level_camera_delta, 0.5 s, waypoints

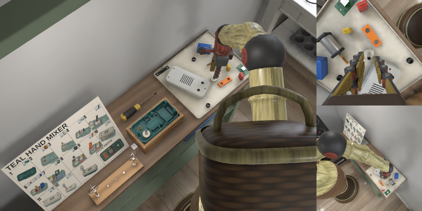R 249 1357 778, 0 100 0, -1 0 -100, 25. Base. Camera 1439, -1 91 41, 100 1 0

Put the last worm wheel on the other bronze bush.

R500528502500500500500 B500500500
